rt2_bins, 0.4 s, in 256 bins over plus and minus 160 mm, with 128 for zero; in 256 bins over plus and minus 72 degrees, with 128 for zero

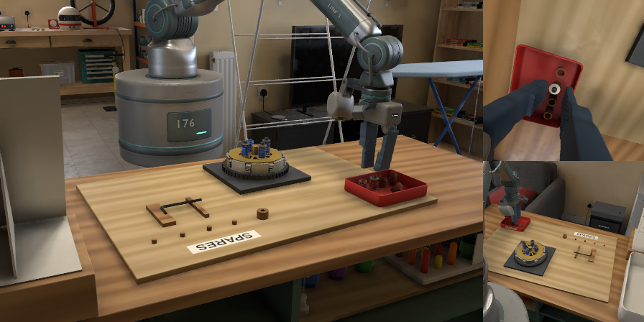R 693 217 77, 1 0 -100, -100 -1 -1, 27. Base. Camera 1462 -563 431, -82 47 -32, 49 87 1

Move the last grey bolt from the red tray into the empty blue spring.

0 131 127 107 128 128 128 178 128 128 128
